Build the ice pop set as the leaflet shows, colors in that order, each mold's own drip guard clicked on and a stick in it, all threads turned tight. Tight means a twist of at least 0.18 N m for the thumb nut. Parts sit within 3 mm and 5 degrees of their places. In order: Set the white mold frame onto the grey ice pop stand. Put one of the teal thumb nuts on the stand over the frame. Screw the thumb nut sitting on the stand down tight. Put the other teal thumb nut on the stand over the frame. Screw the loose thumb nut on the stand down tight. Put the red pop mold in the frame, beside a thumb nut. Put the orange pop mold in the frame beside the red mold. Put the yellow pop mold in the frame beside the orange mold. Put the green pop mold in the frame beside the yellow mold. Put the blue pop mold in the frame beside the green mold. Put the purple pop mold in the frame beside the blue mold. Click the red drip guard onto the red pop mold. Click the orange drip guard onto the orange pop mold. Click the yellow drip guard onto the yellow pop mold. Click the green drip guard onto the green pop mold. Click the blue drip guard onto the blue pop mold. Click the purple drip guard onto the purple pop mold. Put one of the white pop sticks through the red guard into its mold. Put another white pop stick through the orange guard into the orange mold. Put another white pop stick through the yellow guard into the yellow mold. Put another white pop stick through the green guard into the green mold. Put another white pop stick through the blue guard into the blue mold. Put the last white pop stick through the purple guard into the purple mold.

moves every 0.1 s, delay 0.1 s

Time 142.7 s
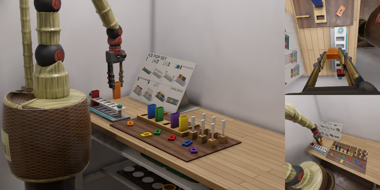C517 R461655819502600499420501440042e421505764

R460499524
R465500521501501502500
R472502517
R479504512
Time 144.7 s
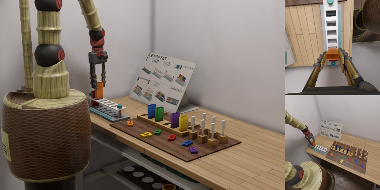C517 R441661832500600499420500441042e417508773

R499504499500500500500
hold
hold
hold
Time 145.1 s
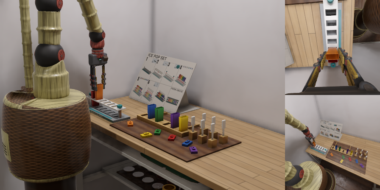C517 R441663832500600499420500441042e417509774

R500503498
R500509498
R500517499
R500520499
R499519499
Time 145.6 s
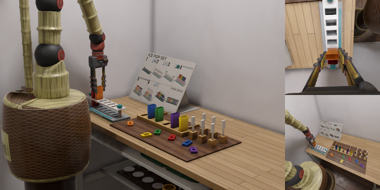C517 R441668832500600499420499441042e419513778

R499514498
R499508498
R499504498
R500502499
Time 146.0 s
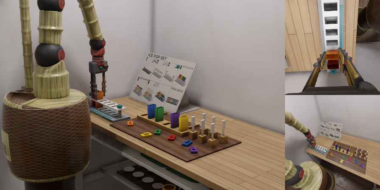C517 R441674832500600499420500441042e420515781

hold
hold
R500499499
hold
hold
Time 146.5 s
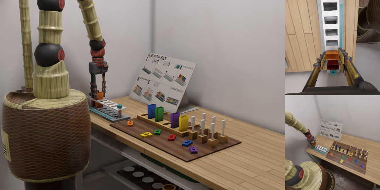C517 R441674832500600499420500441042e420515781

hold
R499498499
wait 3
R500498498500500500516
hold
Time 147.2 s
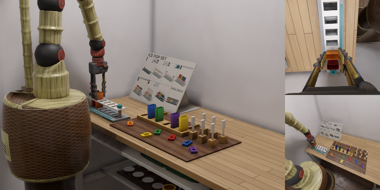C517 R441674832500600499420500441042e420515781

hold
hold
hold
hold
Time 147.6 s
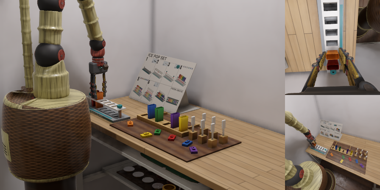C517 R441674832500600499420500441056e420515781

hold
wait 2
R499494499
R499488499
R499481499
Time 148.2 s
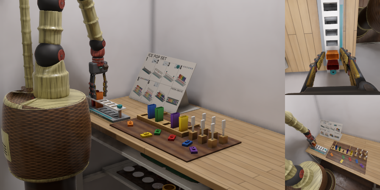C517 R441673832500600499420500441058e419514780

R501477497
R507479493
R514484486
R524489477
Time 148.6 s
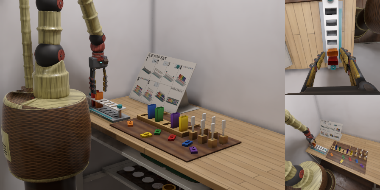C517 R443665831500600499420500441058e419510774

R533492469
R538495464
R540496462
R541497461
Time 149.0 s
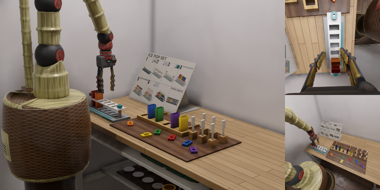C517 R456663819499600500420499440058e424508766

R542497461500499499500
R542498460
R542498460
R542498460
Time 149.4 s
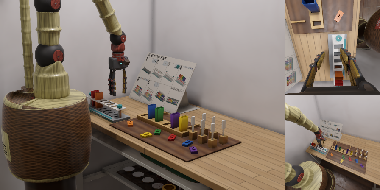C517 R473662803499600500420499440058e431507759

R543498460
R543498460
R543498460
R542498460
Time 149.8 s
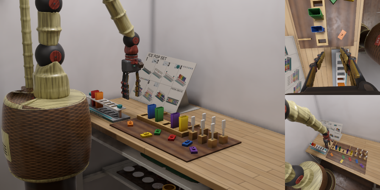C517 R490662787499600501420500440058e439508753

R542498460
R542498460
R542498460499499499500
R542498460
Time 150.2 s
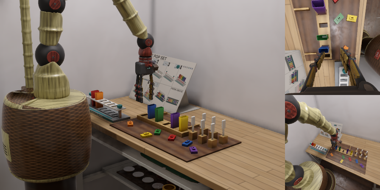C517 R507662772499600501420500440058e448510746

R543498460
R542499460
R542498461
R541499462
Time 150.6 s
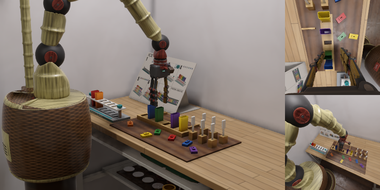C517 R524662756499600501421500439058e457514740

R540499463
R535501466
R531501471
R524504477
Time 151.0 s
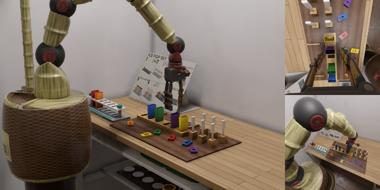C517 R540662742499600501421500439058e466519733

R518505483
R511504490
R505503496
R501501499
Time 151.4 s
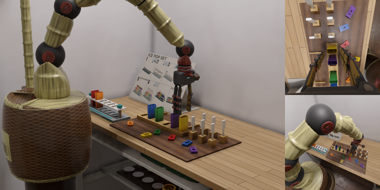C517 R547664735499600500421500439058e470523731

R499500500
hold
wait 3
R498499502
hold
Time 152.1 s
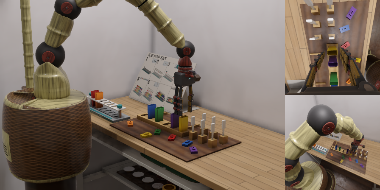C517 R547665735500600500421500439058e471523731

R498498502
hold
hold
hold
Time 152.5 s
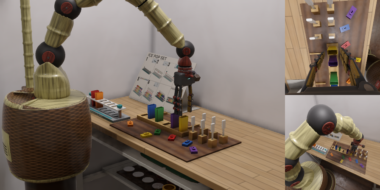C517 R547665736500600500421500439058e471523732

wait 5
R498502500
R498506501
R498513501
R499518501500499499500
R499519501
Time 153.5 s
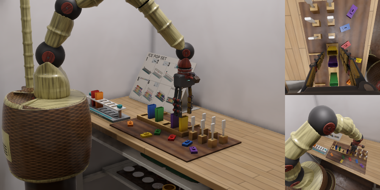C517 R547669736500600500421500439058e473526732

R499516501
R499510500
R498505500
R499500500
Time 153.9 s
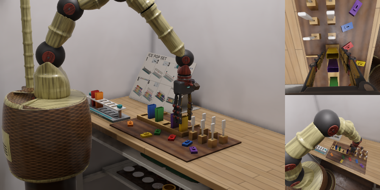C517 R547676736500600500421500438058e475529732

hold
R499499500
R499499501500500500478
hold
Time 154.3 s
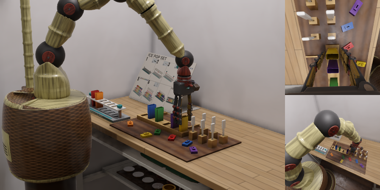C517 R547676736500600500421500438058e475529732

hold
hold
hold
hold
hold
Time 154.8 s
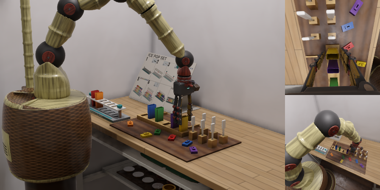C517 R547676736500600500421500438058e475529732

hold
hold
hold
hold
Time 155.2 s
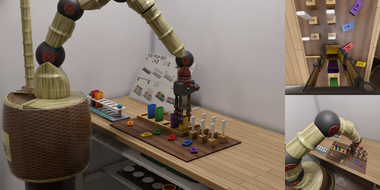C517 R547676736500600500421500438042e475529732

hold
R499495500500500500493
R499490500
R499481500
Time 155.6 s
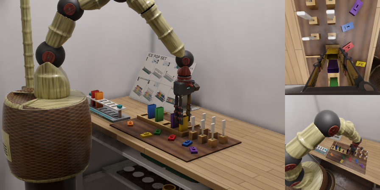C517 R547675736500600500421500438042e475528732

R498470500
R498462500
R498459501
R494459504
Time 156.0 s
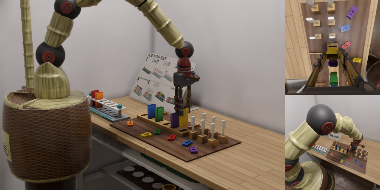C517 R547662736501600500421501438042e468521732

R489459509
R480465517
R471472524500501500500
R464481531
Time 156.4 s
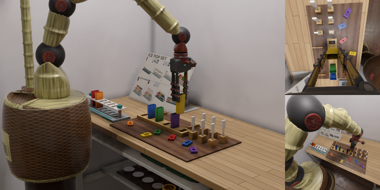C517 R540648742501600500421501439042e457512734

R460489535
R458497537
R457501538
R456503538
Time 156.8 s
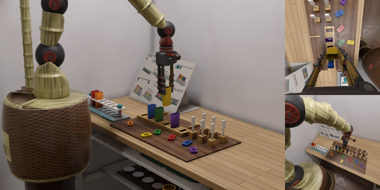C517 R524646757501600499421501439042e446506739

R455504538
R455504538501501501500
R455504538
R455504537
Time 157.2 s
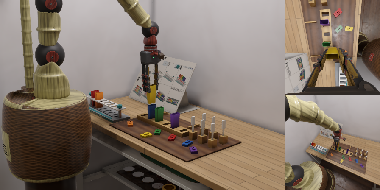C517 R506647772501600499420501440042e436504744

R455504537
R456503538
R456504538
R456504538
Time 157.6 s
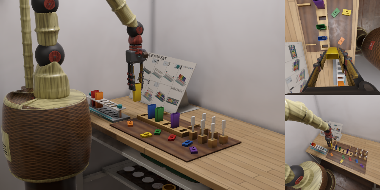C517 R488649788502600499420501440042e429502749

R456504538501501501500
R456504537
R456504537
R456504537
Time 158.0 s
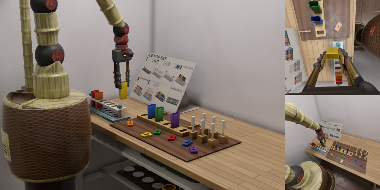C517 R471651803502600499420501441042e423502754

R457504537
R459504535
R463505531
R469506526
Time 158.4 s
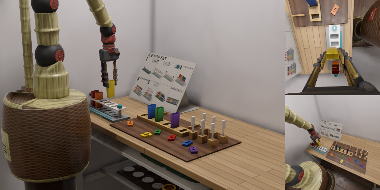C517 R454654818502600499420501441042e418503761

R476507520
R484507514
R491506507
R496504503
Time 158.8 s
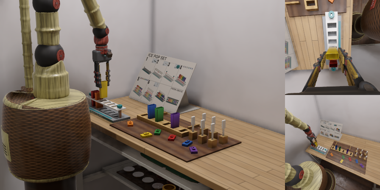C517 R447657824501600499420500440042e417505766

R498501500
R499500499
R499499499
hold
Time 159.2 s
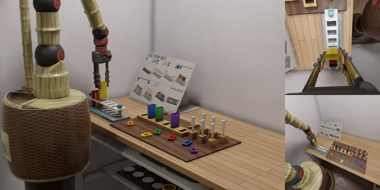C517 R447658825501600499420500441042e417506767

hold
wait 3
R500498497
hold
R500498497
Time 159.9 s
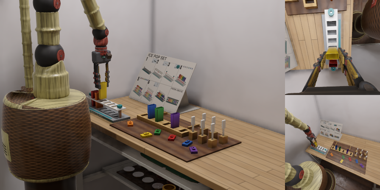C517 R447658824501600499420500440042e417506766

hold
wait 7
R500502500500501501500
R500505500
R500508500
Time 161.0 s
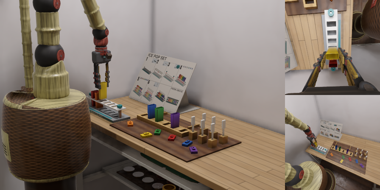C517 R447659825500600499419500441042e418506768

R499508499
R499507498500500500500
R499504498
R500501499
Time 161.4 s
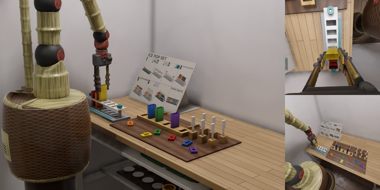C517 R447662825500600499419499441042e419508770

hold
hold
hold
R499503498
R499509498
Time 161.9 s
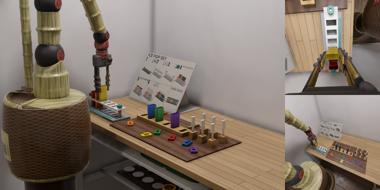C517 R447663825500600499419499441042e419508770

R499517498
R500520499
R500519499
R500513499
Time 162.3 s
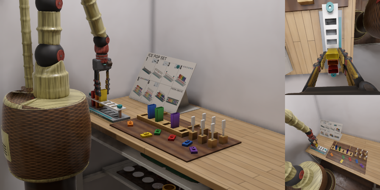C517 R447670825500600499419499441042e422513775

R499509498
R499505498
hold
hold
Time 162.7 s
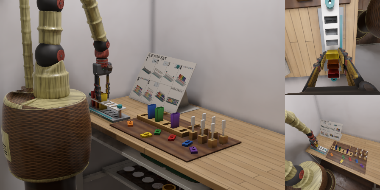C517 R447674825500600499419499441042e423514777

R499500499499500500516
hold
hold
hold
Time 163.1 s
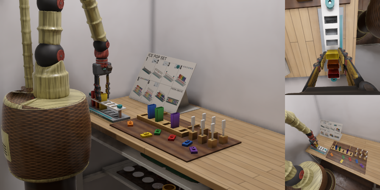C517 R447674825500600498419499441044e423515778

hold
hold
R500497498
R500492499
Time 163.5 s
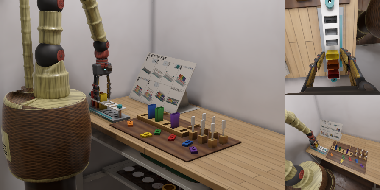C517 R447674825500600498419499441059e423514778

R500486499
R499480499
R500477497
R508479492
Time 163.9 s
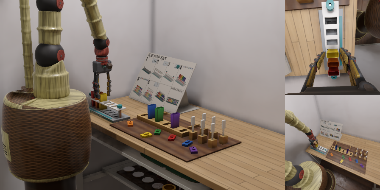C517 R447669825500600498419499441058e421511773

R518484486
R529489477500499500500
R538492471
R544494466
